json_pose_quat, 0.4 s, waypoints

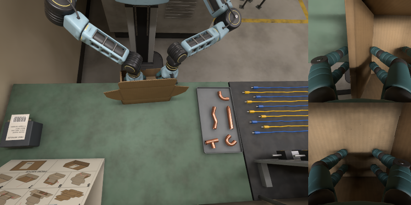R 471 -46 18, 1 0 -100, 6 -100 0, 48, tips 19 -32 131, 19 32 131, -19 32 131, -19 -34 131. L 472 113 37, 18 -13 -98, 3 -99 14, 40, tips 19 28 131, 19 -28 131, -19 -28 131, -19 29 131. Base. Camera 829 -11 795, -31 8 -95, 5 100 6
{"right": {"position": [0.471, -0.046, 0.018], "rotation": [0.001, -1.000, -0.031, -0.003], "gripper": 0.048, "thumb": [0.019, -0.032, 0.131], "index": [0.019, 0.032, 0.131], "middle": [-0.019, 0.032, 0.131], "ring": [-0.019, -0.034, 0.131]}, "left": {"position": [0.472, 0.113, 0.037], "rotation": [0.068, 0.993, 0.023, 0.089], "gripper": 0.040, "thumb": [0.019, 0.028, 0.131], "index": [0.019, -0.028, 0.131], "middle": [-0.019, -0.028, 0.131], "ring": [-0.019, 0.029, 0.131]}, "base": [0.000, 0.000, 0.000]}

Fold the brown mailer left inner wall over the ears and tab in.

{"right": {"position": [0.471, -0.046, 0.008], "rotation": [0.001, -1.000, -0.030, 0.001], "thumb": [0.019, -0.033, 0.131], "index": [0.019, 0.031, 0.131], "middle": [-0.019, 0.030, 0.131], "ring": [-0.019, -0.035, 0.131]}, "left": {"position": [0.473, 0.118, 0.032], "rotation": [0.039, 0.995, 0.025, 0.084], "gripper": 0.033, "thumb": [0.019, 0.022, 0.130], "index": [0.019, -0.024, 0.130], "middle": [-0.019, -0.024, 0.130], "ring": [-0.019, 0.024, 0.130]}}
